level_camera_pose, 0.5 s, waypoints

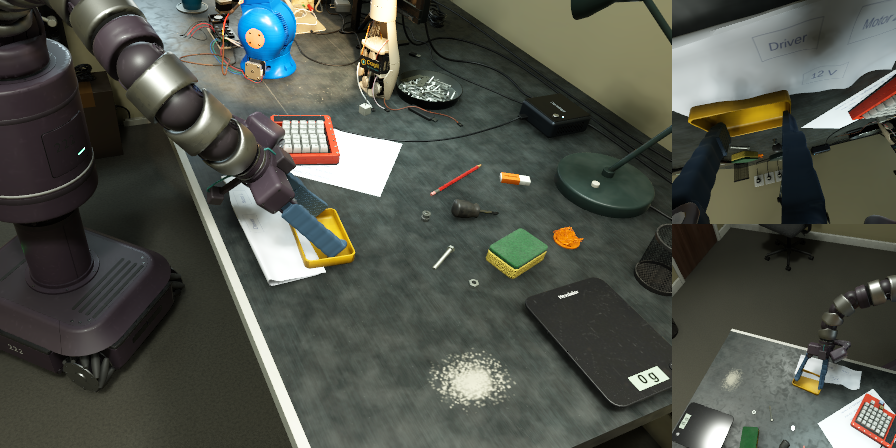R 23 682 835, 60 73 33, -38 -10 92, 92. Camera 713, 5 65 76, 100 -8 0
R506670459560573533462490592092

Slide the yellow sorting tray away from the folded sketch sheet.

R505671459559573535461488591097
